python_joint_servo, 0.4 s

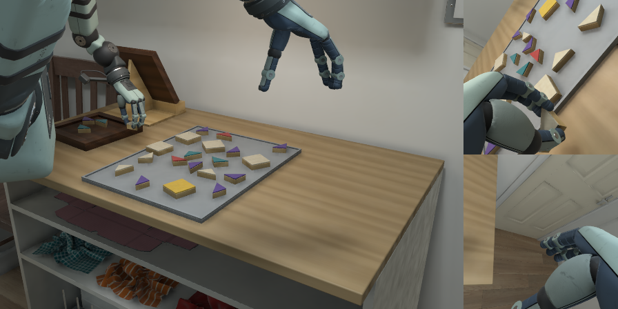R joints 157 46 55 108 72 -16 -31, 481 -250 337, 0 0 -100, 100 0 0, 81, tips 13 -10 103, 18 89 104, 3 90 105, -11 90 102. L joints 149 37 -59 114 -50 -31 -98, 304 428 76, 0 0 -100, -59 81 0, 23, tips 13 -21 105, 20 -55 106, 5 -59 106, -8 -34 51. Torso joints 686. Base. Camera 196 -854 499, 28 88 -38, 96 -30 0
right.servo_j([2.745, 0.804, 0.959, 1.892, 1.254, -0.272, -0.549])
right.gripper.move(0.081)
right.move_thumb(0.013, -0.010, 0.103)
right.move_index(0.018, 0.089, 0.104)
right.move_middle(0.003, 0.090, 0.105)
right.move_ring(-0.011, 0.090, 0.102)
left.servo_j([2.600, 0.643, -1.037, 1.993, -0.881, -0.542, -1.714])
left.gripper.move(0.023)
left.move_thumb(0.013, -0.021, 0.105)
left.move_index(0.020, -0.055, 0.106)
left.move_middle(0.005, -0.059, 0.106)
left.move_ring(-0.008, -0.034, 0.051)
torso.move(0.686)
base.move(0.000, 0.000, 0.000)

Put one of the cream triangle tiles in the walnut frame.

right.servo_j([2.743, 0.804, 0.959, 1.893, 1.253, -0.270, -0.549])
left.servo_j([2.683, 0.875, -1.231, 1.650, -0.983, -0.600, -1.454])
left.gripper.move(0.009)
left.move_thumb(0.013, -0.027, 0.104)
left.move_index(0.019, -0.053, 0.105)
left.move_middle(0.005, -0.055, 0.105)
left.move_ring(-0.008, -0.034, 0.052)
